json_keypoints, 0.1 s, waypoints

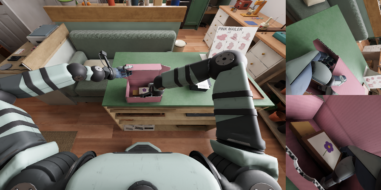R 512 -54 863, 2 0 -100, 100 9 2, 81, tips 13 -10 103, 18 83 105, 3 91 104, -11 90 102. L 549 72 1055, 38 -92 -6, -50 -26 82, 44, tips 16 -10 104, 17 -65 105, 3 -67 105, -11 -68 102. Base. Head 0 57. Camera 118 1 1440, 54 0 -84, 0 -100 0
{"right": {"points": [509.3, -54.6, 982.6, 461.5, -58.9, 861.6, 561.6, -49.3, 863.5], "thumb": [13.2, -9.7, 102.6], "index": [17.8, 83.5, 105.4], "middle": [3.2, 91.5, 104.3], "ring": [-11.0, 89.7, 101.8]}, "left": {"points": [502.9, 182.6, 1061.9, 532.8, 63.7, 1081.1, 564.8, 80.3, 1028.5], "thumb": [16.1, -9.6, 104.3], "index": [17.5, -64.6, 104.9], "middle": [3.4, -67.3, 105.0], "ring": [-10.6, -67.8, 102.2]}, "base": [0.0, 0.0, 0.000], "head": [-0.002, 0.999]}

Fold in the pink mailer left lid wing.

{"right": {"points": [510.0, -55.0, 968.5, 463.3, -60.6, 849.4, 552.6, -52.3, 847.7], "thumb": [12.3, -5.9, 103.5], "index": [17.7, 75.4, 106.8], "middle": [3.2, 81.7, 106.2], "ring": [-10.9, 89.0, 102.7]}, "left": {"points": [507.3, 182.6, 1038.4, 540.0, 64.7, 1052.3, 565.6, 79.3, 1005.3], "thumb": [12.2, -12.9, 104.3], "index": [17.5, -65.7, 105.0], "middle": [3.4, -65.9, 105.1], "ring": [-10.5, -64.3, 102.2]}, "base": [-0.5, 0.0, 0.000], "head": [0.000, 0.984]}
